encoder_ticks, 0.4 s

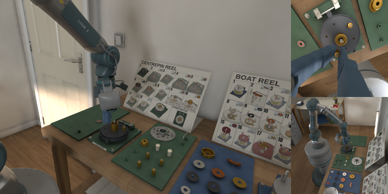R joints 57 7 125 -3 49 -139, 231 -334 89, -5 0 -100, -99 12 5, 10. Torso joints 75. Base. Camera -368 -244 431, 86 -35 -37, -35 -93 7
2702,2129,3469,2013,2611,469,10,75,0,0,2048

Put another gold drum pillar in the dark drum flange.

2683,2156,3490,2021,2564,488,8,75,0,0,2048
